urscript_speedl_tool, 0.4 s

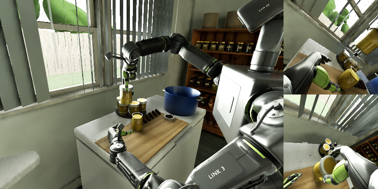R -75 240 786, 0 100 0, -17 0 99, 65, tips 16 6 125, 24 86 125, 6 86 126, -10 43 56, -22 42 51. L -82 457 710, 45 21 87, 89 0 -46, 88, tips 15 5 124, 21 -95 127, 4 -100 125, -12 -100 122, -27 -98 106. Base. Camera 527, 1 34 94, 100 -4 0

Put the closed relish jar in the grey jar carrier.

speedl(in_tool([-0.042, 0.269, -0.016, 0.01, 0.00, -0.83]), a=5) # right
rq_move(124) # right
set_thumb([0.001, 0.004, -0.001]) # right
set_index([0.000, 0.000, 0.000]) # right
set_middle([0.000, 0.000, 0.000]) # right
set_ring([0.000, 0.000, 0.000]) # right
set_little([0.000, 0.000, 0.000]) # right
speedl(in_tool([0.000, -0.002, 0.004, 0.00, 0.00, 0.00]), a=5) # left
rq_move(19) # left
set_thumb([0.000, 0.000, 0.000]) # left
set_index([0.000, 0.000, 0.000]) # left
set_middle([0.000, 0.000, 0.000]) # left
set_ring([0.000, 0.000, 0.000]) # left
set_little([0.000, 0.000, 0.000]) # left
set_base([0.000, 0.000, 0.000])
